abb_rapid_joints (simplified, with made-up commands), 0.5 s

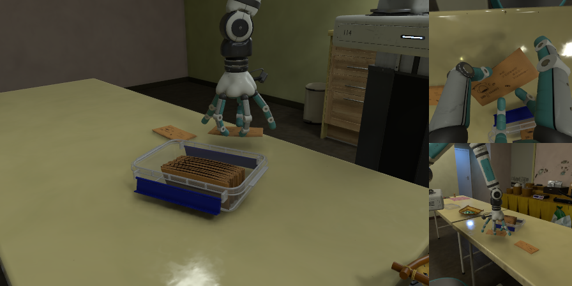R joints 14 39 122 1 19 -65, 470 -104 58, 0 0 -100, 65 76 0, 61, tips 0 -37 146, 91 -29 144, 22 33 146, -21 33 147, -97 -32 142. Torso joints 712. Camera 875 628 357, -39 -84 -38, -90 43 -3
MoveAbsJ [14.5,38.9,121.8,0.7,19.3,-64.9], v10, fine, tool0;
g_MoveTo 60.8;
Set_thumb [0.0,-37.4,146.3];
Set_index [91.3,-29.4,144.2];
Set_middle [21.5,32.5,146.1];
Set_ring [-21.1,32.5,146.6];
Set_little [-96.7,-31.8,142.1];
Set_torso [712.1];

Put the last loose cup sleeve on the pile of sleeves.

MoveAbsJ [23.2,47.3,101.9,-0.2,30.8,-53.4], v300, fine, tool0;
g_MoveTo 46.3;
Set_thumb [0.0,-30.0,143.9];
Set_index [89.2,-29.2,145.3];
Set_middle [19.5,26.7,144.5];
Set_ring [-19.1,26.0,144.1];
Set_little [-99.7,-32.8,139.9];
